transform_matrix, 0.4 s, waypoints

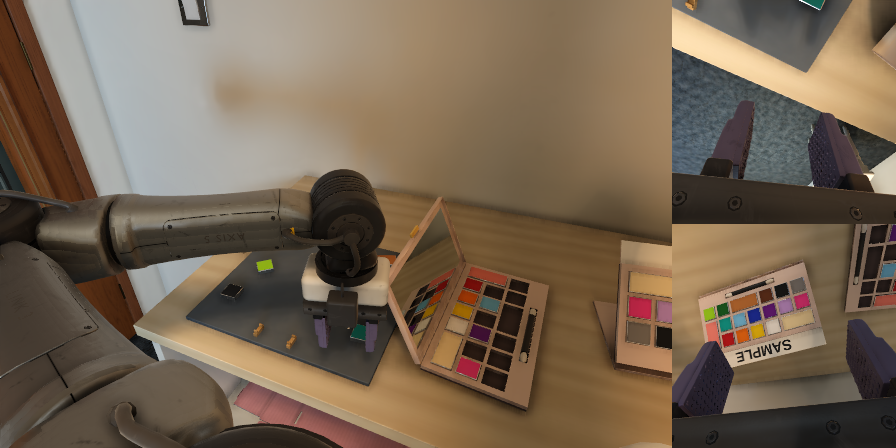R 515 -51 1087, 0 0 -100, 0 100 0, 94. L 345 328 894, 0 0 -100, 28 -96 0, 47. Base. Camera 11 182 1290, 76 36 -54, 41 -91 -3
right matrix: -1.000 0.000 0.000 0.515 0.000 1.000 0.001 -0.051 0.000 0.001 -1.000 1.087; gripper: 0.094
left matrix: 0.961 0.276 0.001 0.345 0.276 -0.961 -0.004 0.328 -0.001 0.004 -1.000 0.894; gripper: 0.047
base: 0.000 0.000 0.000

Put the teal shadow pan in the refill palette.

right matrix: -1.000 0.000 0.000 0.515 0.000 1.000 0.000 -0.051 0.000 0.000 -1.000 1.088
left matrix: 0.530 0.848 -0.003 0.399 0.848 -0.530 0.003 0.372 0.001 -0.004 -1.000 0.881
